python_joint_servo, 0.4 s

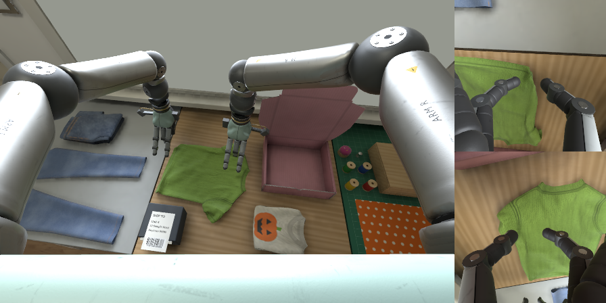R joints 92 8 -120 76 -62 12 -7, 553 -39 110, -6 2 -100, -97 23 7, 35, tips 0 -27 145, 23 102 129, 0 25 147, -23 103 129. L joints 84 19 -114 53 -70 12 -64, 628 230 81, -8 2 -100, 98 -18 -9, 29, tips 0 24 145, 23 -102 130, 0 -22 147, -23 -100 131. Torso joints 796. Base. Head 0 57. Camera 127 1 749, 54 0 -84, 0 -100 0
right.servo_j([1.608, 0.136, -2.090, 1.328, -1.075, 0.216, -0.117])
right.gripper.move(0.035)
right.move_thumb(0.000, -0.027, 0.145)
right.move_index(0.023, 0.102, 0.129)
right.move_middle(0.000, 0.025, 0.147)
right.move_ring(-0.023, 0.103, 0.129)
left.servo_j([1.460, 0.333, -1.986, 0.919, -1.220, 0.211, -1.119])
left.gripper.move(0.029)
left.move_thumb(0.000, 0.024, 0.145)
left.move_index(0.023, -0.102, 0.130)
left.move_middle(0.000, -0.022, 0.147)
left.move_ring(-0.023, -0.100, 0.131)
torso.move(0.796)
base.move(0.000, 0.000, 0.000)
head.move(-0.001, 0.999)

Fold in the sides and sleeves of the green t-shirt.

right.servo_j([1.538, 0.003, -2.165, 1.006, -1.053, 0.333, -0.272])
right.move_index(0.023, 0.103, 0.129)
right.move_middle(0.000, 0.026, 0.147)
right.move_ring(-0.023, 0.102, 0.130)
left.servo_j([1.419, 0.284, -1.994, 0.879, -1.198, 0.209, -1.118])
left.move_index(0.023, -0.103, 0.129)
left.move_middle(0.000, -0.023, 0.146)
left.move_ring(-0.023, -0.104, 0.128)
